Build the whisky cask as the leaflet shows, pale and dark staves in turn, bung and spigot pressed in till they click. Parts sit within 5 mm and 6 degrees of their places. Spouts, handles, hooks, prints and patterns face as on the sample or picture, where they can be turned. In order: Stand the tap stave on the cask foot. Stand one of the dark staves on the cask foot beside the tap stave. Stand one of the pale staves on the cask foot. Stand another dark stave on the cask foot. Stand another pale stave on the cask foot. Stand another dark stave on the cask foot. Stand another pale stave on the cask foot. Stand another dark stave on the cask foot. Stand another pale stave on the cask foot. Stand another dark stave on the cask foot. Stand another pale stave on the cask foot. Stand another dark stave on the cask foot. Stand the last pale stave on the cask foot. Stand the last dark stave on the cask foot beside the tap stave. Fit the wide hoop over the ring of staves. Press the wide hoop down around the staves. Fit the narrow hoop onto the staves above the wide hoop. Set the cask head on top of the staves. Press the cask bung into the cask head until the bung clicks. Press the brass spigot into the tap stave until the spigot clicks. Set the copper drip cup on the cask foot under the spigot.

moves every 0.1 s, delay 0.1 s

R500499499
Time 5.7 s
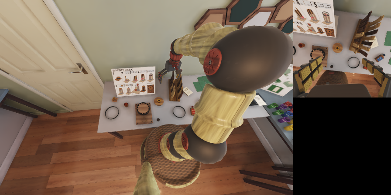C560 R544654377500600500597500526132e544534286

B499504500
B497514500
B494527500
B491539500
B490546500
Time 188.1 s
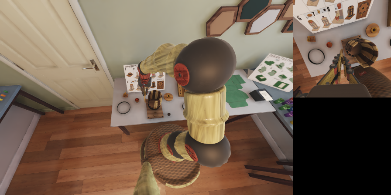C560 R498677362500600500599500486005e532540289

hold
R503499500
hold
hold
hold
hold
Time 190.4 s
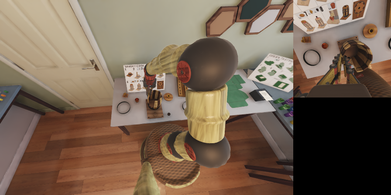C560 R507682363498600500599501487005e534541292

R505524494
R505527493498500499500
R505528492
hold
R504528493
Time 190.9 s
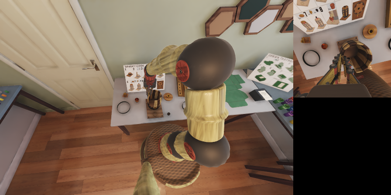C560 R507683364498600501599502487005e533541294

hold
hold
hold
R504525493
R504527493
R504528493497499499500
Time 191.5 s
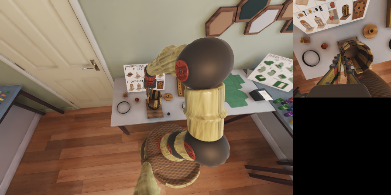C560 R507684364499600501599502487005e533542295

hold
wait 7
R504528493
hold
R504529493
hold
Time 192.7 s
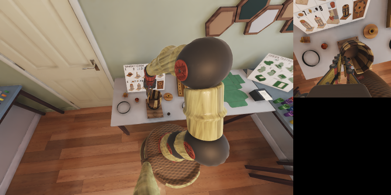C560 R507684365498600501599502488005e532542295

hold
hold
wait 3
R505524493
hold
hold
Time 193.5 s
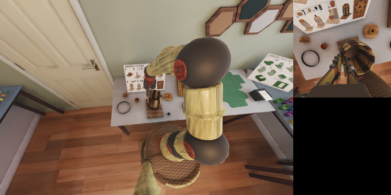C560 R507685364498600501599502488005e533542296

hold
R505524493
hold
hold
R505524493
hold
hold
R505524493
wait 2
R504526493
R503528493
R503529493
hold
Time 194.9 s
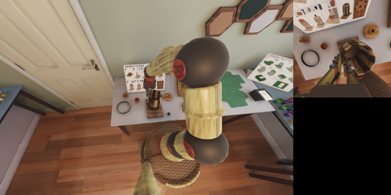C560 R506686365499600501599501488005e532543297

R500500502500500500500
hold
R501500501
hold
hold
R502504500
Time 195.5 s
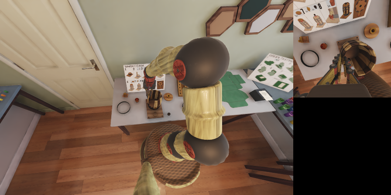C560 R507686363499600500599501488005e532543295

R502509499500500500500
R503513497
R503518496499499500500
R504521495
R504523495
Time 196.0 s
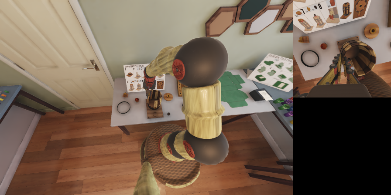C560 R506687364499600500599501488005e532543297

R504524494
hold
hold
R503515497498500500528
R502508499499500500500
R501504500
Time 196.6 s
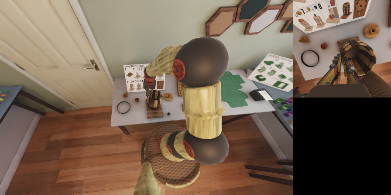C560 R506686364498600500599502488005e532543296

R501501501500501500500
R500500501
R501499500
hold
hold
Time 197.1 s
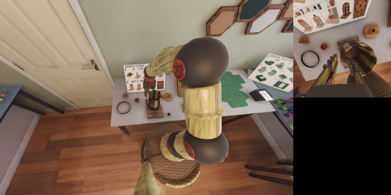C560 R507687363499600500599501487033e532543294

hold
hold
hold
R501490499
R502481500
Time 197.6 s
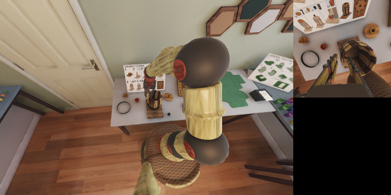C560 R507687363499600500599501487034e532543294

R505476503501503500500
R510479507500508499500
R518486516499516499500
R526495525499524500500
R535500534499533501500
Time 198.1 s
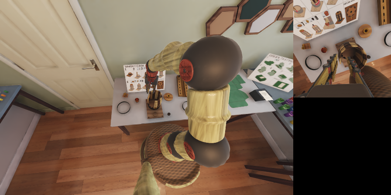C560 R512677368500600500596500471034e535540292

R542499540499539501500
R545498542499541501500
R545499541499542501500
R545499541499542501500
R545499542500542501500
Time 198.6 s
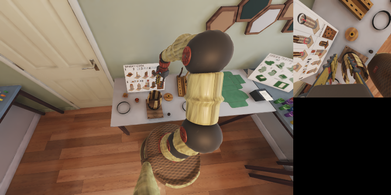C560 R532678389496600498554500416034e540545305

R545499543500542501500
R544499543500542501500
R544498543501542501500
R544499543501542501500
R544498542502542501500
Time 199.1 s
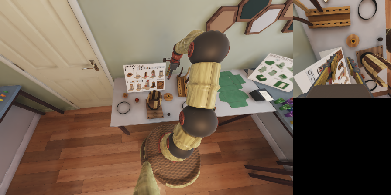C560 R555678411492600501481499402034e550552320

R543499542502542500500
R543498543502542500500
R542499543502542501500
R543499543502542500500
R542500542502542500500
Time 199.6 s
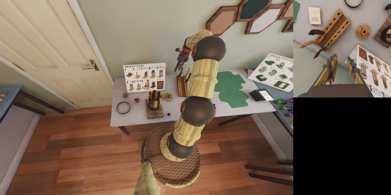C560 R578678434493599507419499442034e561563334

R540506541503540500500
R537514537503536499500
R528519528502528499500
R518518519502520499500
R509511510502512499500
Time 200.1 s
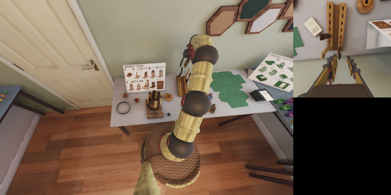C561 R596685452499599511400499500034e569580347

R504504504502506499500
R500500501
hold
hold
hold
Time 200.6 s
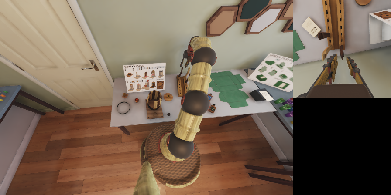C561 R599687455500599513400499508034e571585350

hold
hold
R498497498
R497497497
hold
hold
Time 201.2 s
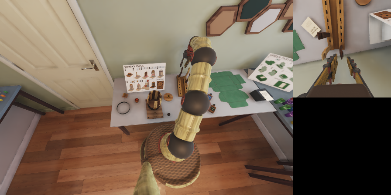C561 R598687455500599513400499508034e570584349

hold
R500507498499500500466
R501513497
R500515496
R500507497
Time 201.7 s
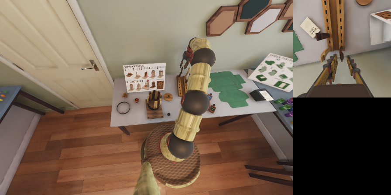C561 R599691454500599512400499508032e571586350

R499502497
hold
hold
hold
hold
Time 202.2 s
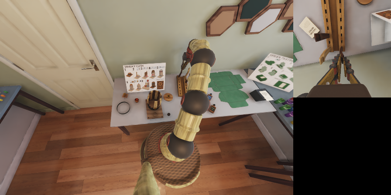C561 R598693454500599512400500508006e571587351

hold
hold
hold
R500489498
R499478498
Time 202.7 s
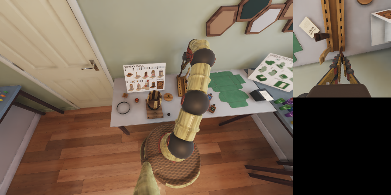C561 R598693454500599512400499508005e571587351

R498465496500499500500
R495460491500496500500
R490466481500489500500
R483476469500482500500
R476489457499476500500
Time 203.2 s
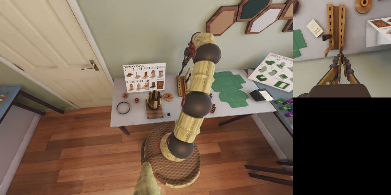C561 R596678449499599512400500497005e569577345

R473494451499472500500
R470498447499469500500
R470498446499468500500
R469498445499468500500
R469498445499468501500
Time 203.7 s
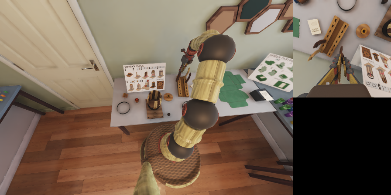C560 R582676423494599511415501448005e563559328

R469498444498468501500
R470497445498468501500
R470497445499468500500
R469498445499467500500
R469498444499467501500
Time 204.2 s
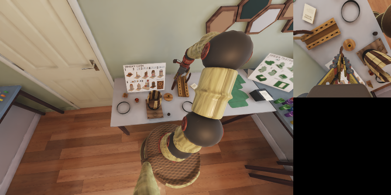C560 R567676395490599506457501410005e556547310

R469498444498468501500
R470498445499468501500
R470498445499468500500
R470497445499468500500
R470497445499468500500
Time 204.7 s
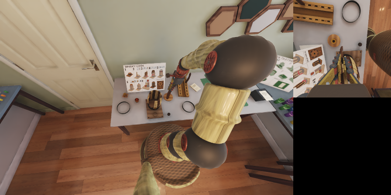C560 R551676367489599499513501401005e549540291

R470498445499467501500
R470498446499467501500
R471498448498468501500
R471498451498469501500
R466498462499469501500
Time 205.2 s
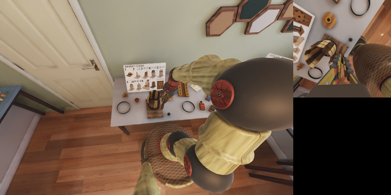C560 R536675340491599492565500424005e544536271

R459498474499468501500
R452498492499467501500
R449498506499467501500
R450499514499469501500
R455499518499470502500
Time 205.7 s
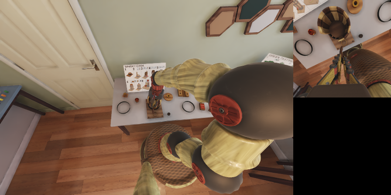C560 R513675333498599488596498473005e542536268

R467500526500470502500
R479501534500471502500
R490502536500475501500
R497502532501480501500
R500500521501487501500
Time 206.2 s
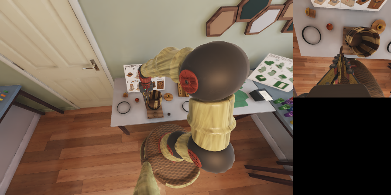C560 R501677347503599487598500522005e533539284

R501499511501493500500
R501498503501497500500
hold
hold
hold
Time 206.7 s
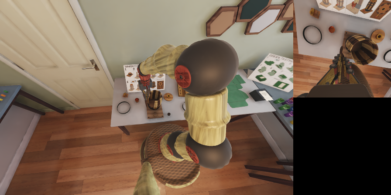C560 R501677352504599488595500531005e532540288

hold
hold
R502499500
R504499500
hold
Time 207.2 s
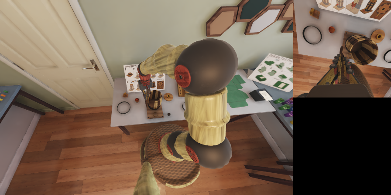C560 R501677352504599488595500531005e532540288

hold
hold
hold
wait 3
R508501504
R514502509
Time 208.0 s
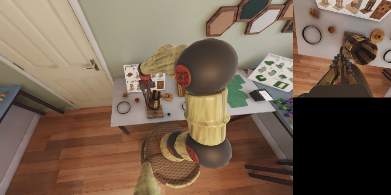C560 R501677352504599488595500531005e532540289

R517504511499500501500
R515504510
R510505505
R504505501501500500500
R501505499
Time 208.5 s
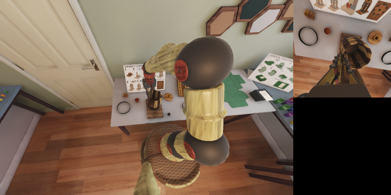C560 R507680357503599487595502531005e533542293

R501504499
R501503499
hold
hold
R503508498
